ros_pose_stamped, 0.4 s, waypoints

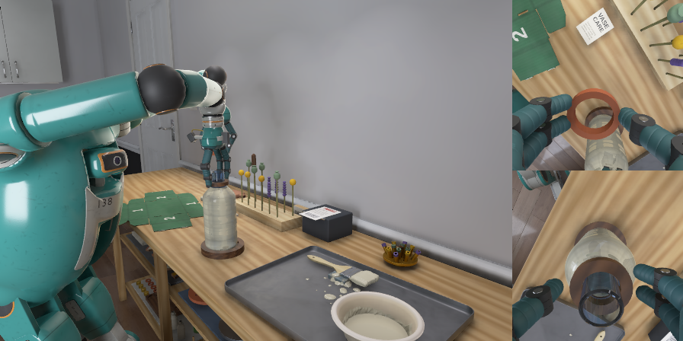R 399 112 218, 0 -1 -100, 27 96 -1, 68, tips 0 -42 146, 12 42 147, -12 45 147. L 377 298 275, 1 0 -100, 100 0 1, 43, tips 0 28 145, 12 -32 146, -12 -33 147. Base. Camera 602 -865 447, -9 97 -21, 100 8 -3
right_pose: {position: {x: 0.3992, y: 0.1122, z: 0.2183}, orientation: {x: -0.134, y: -0.991, z: 0.006, w: 0.001}}
right_gripper: {position: 0.0685}
right_thumb: {thumb_x: 0.0000, thumb_y: -0.0419, thumb_z: 0.1455}
right_index: {index_x: 0.0115, index_y: 0.0421, index_z: 0.1468}
right_middle: {middle_x: -0.0115, middle_y: 0.0451, middle_z: 0.1466}
left_pose: {position: {x: 0.3770, y: 0.2977, z: 0.2745}, orientation: {x: 0.707, y: 0.707, z: 0.001, w: 0.004}}
left_gripper: {position: 0.0433}
left_thumb: {thumb_x: 0.0000, thumb_y: 0.0281, thumb_z: 0.1452}
left_index: {index_x: 0.0115, index_y: -0.0317, index_z: 0.1465}
left_middle: {middle_x: -0.0115, middle_y: -0.0330, middle_z: 0.1466}
base: {forward: 0.0000, left: 0.0000, turn_left: 0.000}

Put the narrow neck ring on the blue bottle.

right_pose: {position: {x: 0.3993, y: 0.1122, z: 0.2253}, orientation: {x: -0.134, y: -0.991, z: 0.006, w: 0.001}}
right_gripper: {position: 0.0763}
right_thumb: {thumb_x: 0.0000, thumb_y: -0.0474, thumb_z: 0.1454}
right_index: {index_x: 0.0115, index_y: 0.0465, index_z: 0.1467}
right_middle: {middle_x: -0.0115, middle_y: 0.0468, middle_z: 0.1466}
left_gripper: {position: 0.0284}
left_thumb: {thumb_x: 0.0000, thumb_y: 0.0125, thumb_z: 0.1406}
left_index: {index_x: 0.0115, index_y: -0.0195, index_z: 0.1444}
left_middle: {middle_x: -0.0115, middle_y: -0.0190, middle_z: 0.1441}
base: {forward: 0.0001, left: 0.0000, turn_left: 0.000}
